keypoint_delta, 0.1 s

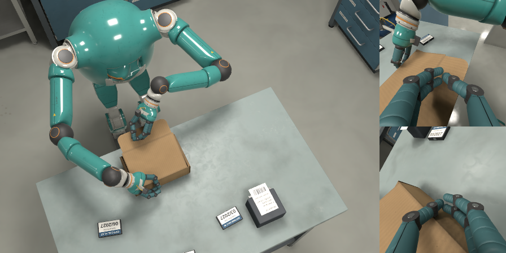R -112 1702 549, 67 74 6, -41 44 -80, 0, tips 0 -6 146, 12 9 147, -12 6 147. L -200 1609 735, -43 64 -64, -77 10 62, 0, tips 0 7 145, 12 -7 147, -12 -8 148. Base. Camera 2620, 1 90 44, 100 -1 0

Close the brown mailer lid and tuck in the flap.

R498500504501500500501500500t500502499i500498499m500498499 L493542511503503500500497497t500493497i500506498m500508497
